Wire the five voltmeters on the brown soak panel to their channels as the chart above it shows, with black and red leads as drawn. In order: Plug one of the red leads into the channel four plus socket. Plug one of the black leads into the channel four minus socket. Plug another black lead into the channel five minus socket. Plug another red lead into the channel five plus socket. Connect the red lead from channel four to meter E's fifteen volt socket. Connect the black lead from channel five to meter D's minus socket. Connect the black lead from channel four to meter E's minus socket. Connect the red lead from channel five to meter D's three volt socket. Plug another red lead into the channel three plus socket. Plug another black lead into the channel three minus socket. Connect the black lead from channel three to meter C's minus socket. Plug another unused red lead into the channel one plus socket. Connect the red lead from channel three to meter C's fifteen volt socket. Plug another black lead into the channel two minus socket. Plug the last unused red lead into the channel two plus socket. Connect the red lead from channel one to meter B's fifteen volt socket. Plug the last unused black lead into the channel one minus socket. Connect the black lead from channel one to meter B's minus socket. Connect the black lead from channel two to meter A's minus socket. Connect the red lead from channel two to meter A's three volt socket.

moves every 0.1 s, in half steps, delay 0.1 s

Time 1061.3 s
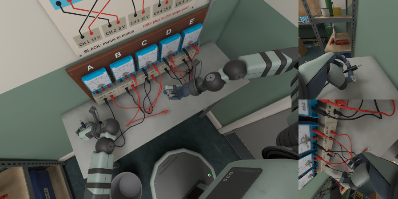C568 R514646320400505498505600505011t514523591i514556591m505536562r492534555e625598326 L424675292454566559571488569002t514472590i518453592m506462553r491465548e457636207

L539468513549528500500t503487494i502512492r500499499
L539472513546530495500t502492497i501507496m500500499
L540474515544534491500e473458472
L541474517541536486500e484476467
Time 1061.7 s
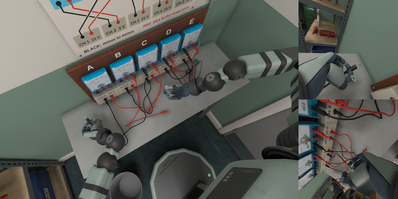C568 R514647320400505498505600505011t514523591i514556591m505536562r492534555e625598326 L433667295469540586583467545002t514472590i515453592m506462553r491464547e448626198

L543474520538538481500t502491496i501509495e492490465
L547474525531540474500t502492496i501508495
L549474528525542468500t502491495i501509494
L551474532514540463500t502489494i502510493
